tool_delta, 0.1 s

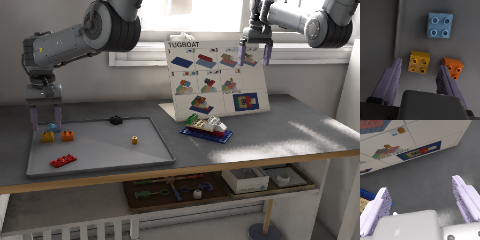R 293 276 1296, 0 100 0, 96 0 30, 94. L -372 433 964, 0 100 0, 95 0 31, 54. Base. Camera 486, 2 38 93, 100 -6 0

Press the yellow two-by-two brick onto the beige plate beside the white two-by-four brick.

R500500500 L500500504500500500500 B500500500
